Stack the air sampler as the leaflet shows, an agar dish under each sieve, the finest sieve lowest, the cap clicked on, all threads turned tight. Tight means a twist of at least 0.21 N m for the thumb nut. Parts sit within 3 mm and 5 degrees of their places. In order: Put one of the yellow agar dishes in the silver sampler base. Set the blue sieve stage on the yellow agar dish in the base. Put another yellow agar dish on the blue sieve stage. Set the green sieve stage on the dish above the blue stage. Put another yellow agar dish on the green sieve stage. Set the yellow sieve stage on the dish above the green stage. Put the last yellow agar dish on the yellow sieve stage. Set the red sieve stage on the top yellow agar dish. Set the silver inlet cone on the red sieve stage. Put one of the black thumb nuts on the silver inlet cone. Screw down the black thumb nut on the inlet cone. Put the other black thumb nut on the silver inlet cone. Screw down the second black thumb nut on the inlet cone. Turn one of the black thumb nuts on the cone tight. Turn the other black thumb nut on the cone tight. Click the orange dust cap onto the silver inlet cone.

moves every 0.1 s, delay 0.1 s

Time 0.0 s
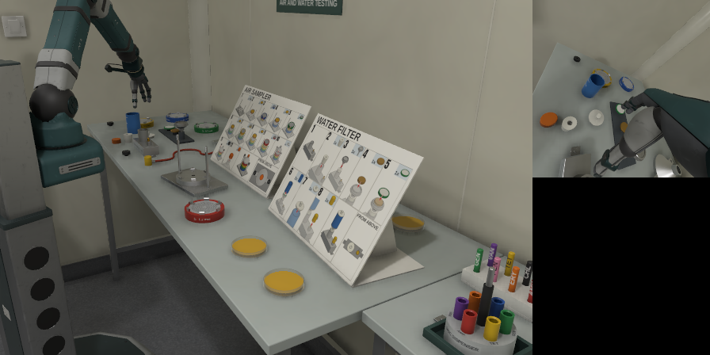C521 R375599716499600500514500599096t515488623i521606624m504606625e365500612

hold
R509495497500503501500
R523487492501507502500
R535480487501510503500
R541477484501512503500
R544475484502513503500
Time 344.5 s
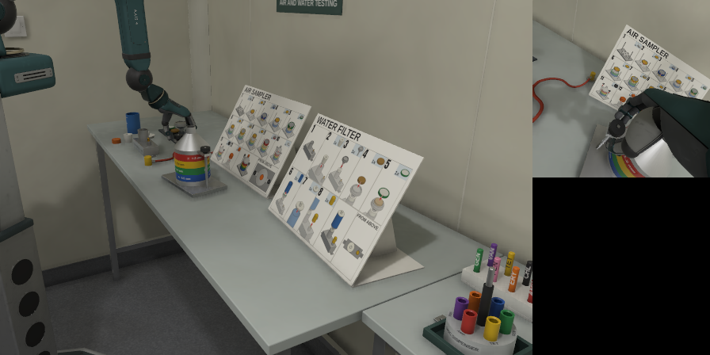C521 R428606620492598519593500538037t514521624i524573625m507573625e397468588

hold
hold
hold
hold
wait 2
R500500501492488496500
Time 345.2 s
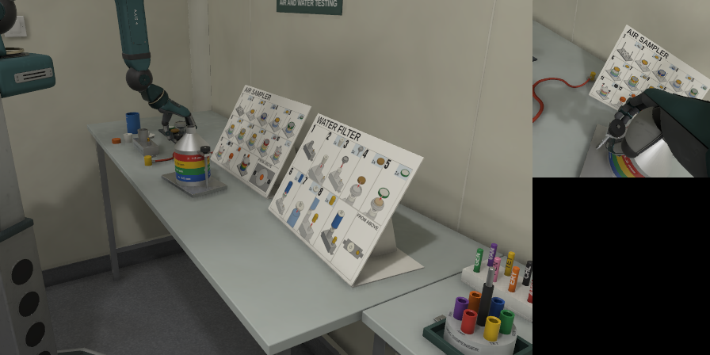C521 R428606620492598519593500538037t514520624i524572625m507573625e397468588

R499500503484475491500
R498499504482469488500
R497500503483469486500
R496500502485469484500
R496501501487472484500t501504500i500495500m500495500
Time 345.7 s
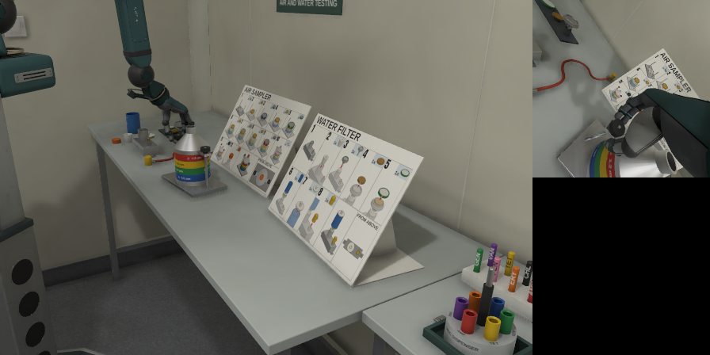C521 R428606620513599490561500579037t514520624i524572625m507573625e394467590

R497501501493483490500
R499500501498494496500i500495500m500495500
R500500500t500503500i500495500m500495500
Ri500494500m500495500
Rt500503501i500499500m500501500
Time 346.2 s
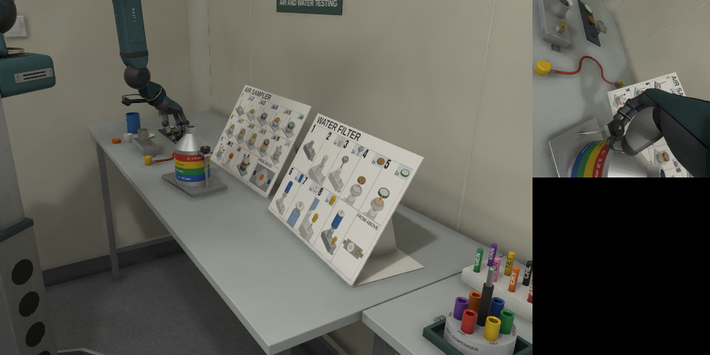C521 R428606620525596487548500587026t515525624i524567626m507566626e394467591

Rt500503500
Rt500504500
Rt500501499i499497499m500498499
Rt501510498i499491498m499493498
Rt502521494i498486496m499488496
Rt503528490i498483495m499486495
hold
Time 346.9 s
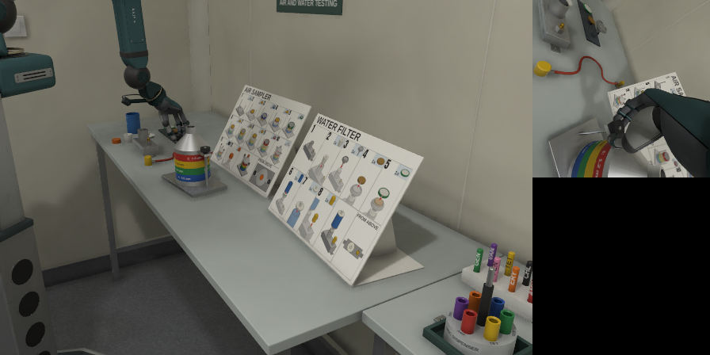C521 R428606620524596487549499587021t515529624i524565625m506565625e394467591

hold
R500500499500501501500t502527490
R501500499502505504500
R502500499504511507500
R502500499506514509500
R502500499506515509500
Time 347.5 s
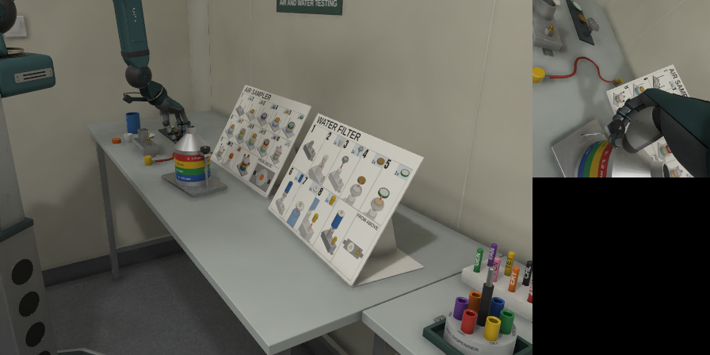C521 R427606620514598490560500580021t513529624i525564625m506565625e394467590

R503500498507515509500
R503500497508516508500t507527490
R502500497508516507500
R502500497508516507500
R502500497509516507500t510527490m500486494
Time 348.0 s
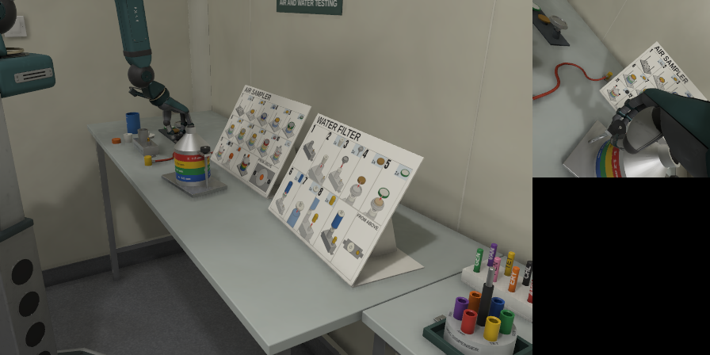C521 R428606620499600502580500560020t510530624i525564625m506566625e395467589

R502500497509516506500
R502500496510516506500
R502500497509515505500t511527490i496485495m499486495
R501500498506509503500
hold
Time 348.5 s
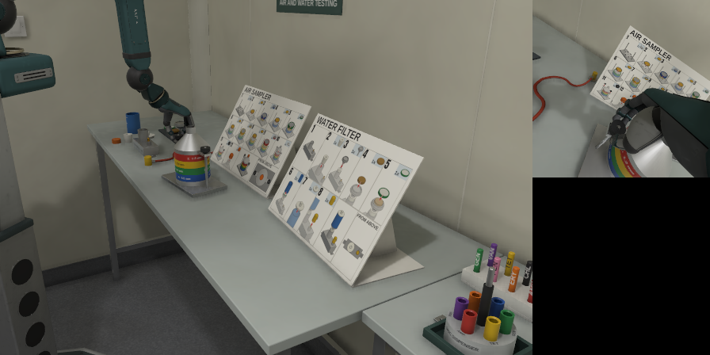C521 R428606620492598519592500539021t511530624i525564626m507566625e397468588

Rt512527490
hold
R501500498t509521493i498488496m499489496
Rt503507498i499496499m500496499
Rt499499500i500501500m500501500
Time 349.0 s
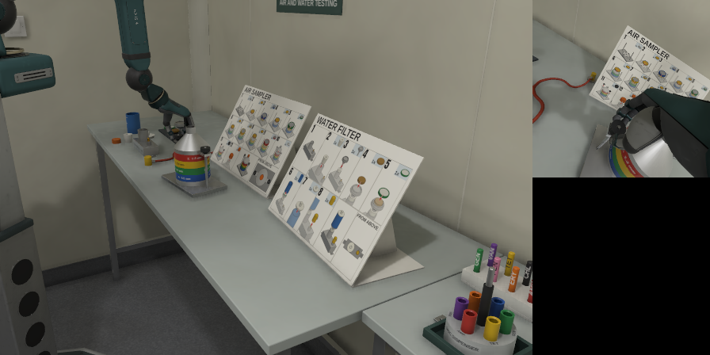C521 R428606620492598519592500538022t511529624i525564626m506566625e397468588

Rt499497500i500503500m500503500
Rt500495500i499505500m500505500
Rt502492500i499508499m500508500
Rt503494500m500504500
Rt503497500i500503499m500501500
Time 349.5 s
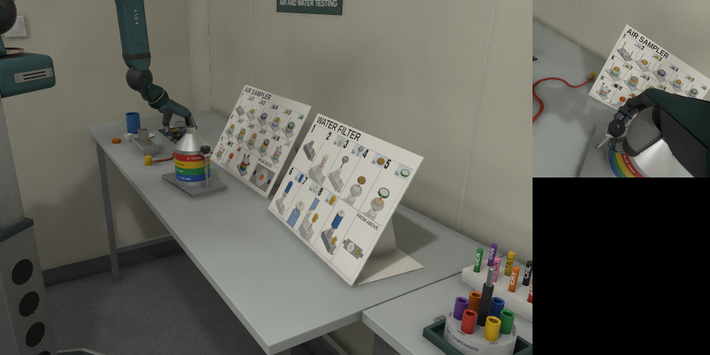C521 R428606620492598519593500538038t512521624i524573625m507574625e397468588

Rt502500500i500499500
Rm500499500
hold
Rt501500500
hold
R500500500499498499500
R499500502492488496500
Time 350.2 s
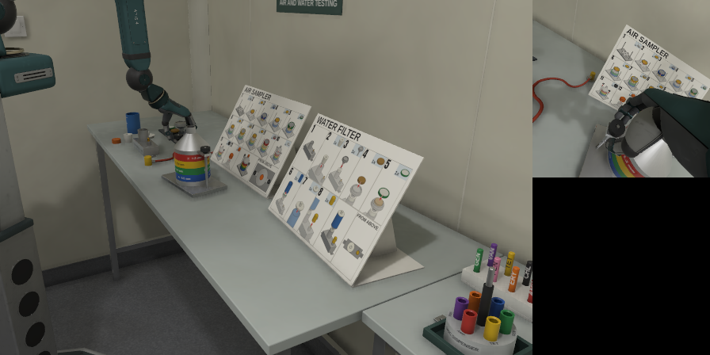C521 R428606619493598518592500539037t515521624i524572625m507573625e397468588

R499500503485476492500
R498500504483470488500
R497500503483469486500
R496500502485469484500
R496500502487472484500t500504500i500496500m500495500
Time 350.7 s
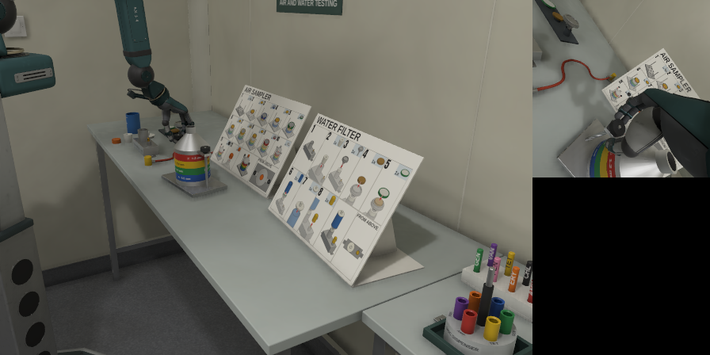C521 R428606620513599490561499579037t515521624i524572625m507573625e394467590

R497501501492483489500
R499501501497494496500t500504500i500495500m500495500
R500500500t500503500i500495500m500495500
Rt500503500i500495500m500495500
Rt500503500i499500500m500501500
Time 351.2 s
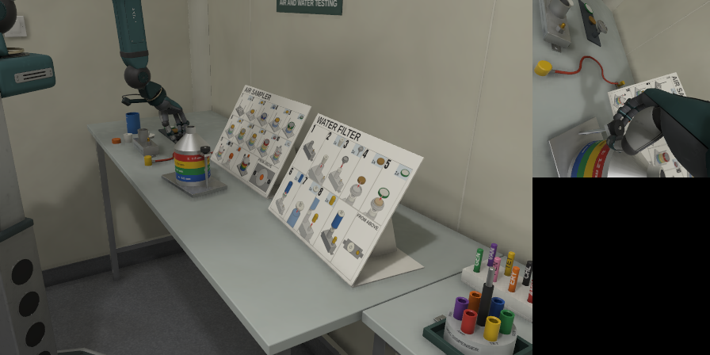C521 R428606620524596487548500588025t515526624i524567626m507566626e394467591

Rt500503501i499501500m500501500
Rt500504499i499496499m500496499
Rt501513496i499489497m499489496
Rt502523491i498484495m499485494
R500500499500500500500t503525491i498484495m499485494
Rt503526491
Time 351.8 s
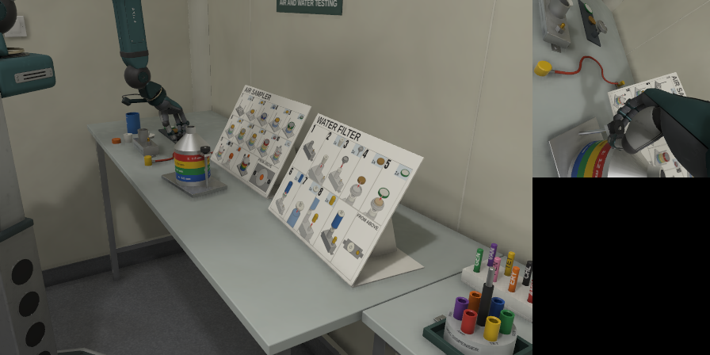C521 R428606620524596487548500587021t515529624i524566625m506565625e394467591

R500500499500501501500t503525491
R501500499502506504500
R501500499505511507500
R502500498506514509500
R502499498507515509500
R502499497507516508500
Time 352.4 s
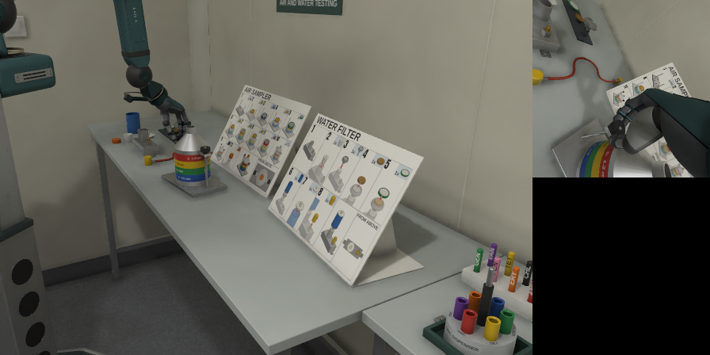C521 R428606620512599490562500578021t512529624i524564625m506565625e394467590

R502500497508516508500
R502500497508517508500t508526490
R502500496508517508500
R502500496509516507500t510526490
R501500496509516506500
